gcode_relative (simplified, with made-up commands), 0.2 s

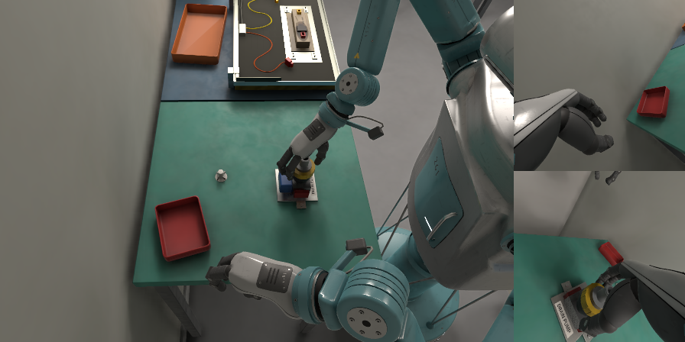R 464 -43 82, -1 -1 -100, 87 49 -1, 64, tips 15 7 124, 24 86 125, 6 87 126. L 593 276 218, 34 -4 -94, -91 26 -34, 26, tips 15 -26 124, 24 -67 125, 7 -67 125. Base. Camera 572 425 767, 0 -55 -84, -100 -4 3

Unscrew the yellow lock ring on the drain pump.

T1 G91 G1 X1.0 Y0.6 Z0.6 A0.2 B-0.4 C-22.8 S64.5
T2 G91 G1 X0.0 Y0.0 Z0.0 A0.0 B0.0 C0.0 S26.9
